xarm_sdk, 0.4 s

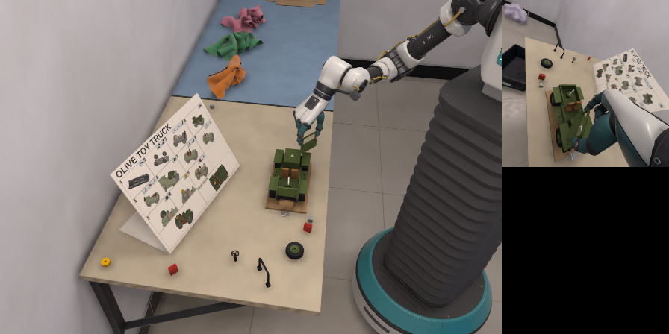R 434 -348 959, 0 1 -100, 100 2 0, 38, tips 15 10 124, 15 80 125, 6 45 63, -10 42 56, -22 41 51. Base. Camera 1208 413 1877, -42 -58 -70, -81 59 -1
arm.set_servo_cartesian([434.4, -348.4, 959.3, 180.0, -0.8, 91.4])
arm.set_gripper_position(335)
arm.move_thumb(14.7, 9.7, 124.5)
arm.move_index(15.0, 80.2, 125.5)
arm.move_middle(6.3, 44.8, 63.4)
arm.move_ring(-9.6, 42.1, 56.0)
arm.move_little(-21.5, 40.9, 51.2)
base.move(0.0, 0.0, 0.0)

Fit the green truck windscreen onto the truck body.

arm.set_servo_cartesian([455.8, -353.9, 959.7, 179.9, -0.5, 73.6])
arm.set_gripper_position(198)
arm.move_thumb(15.1, 21.8, 123.6)
arm.move_index(15.3, 68.3, 123.6)
arm.move_middle(6.3, 44.3, 63.4)
arm.move_ring(-9.7, 41.9, 56.4)
arm.move_little(-21.1, 40.7, 51.8)
base.move(0.0, 0.1, 0.0)
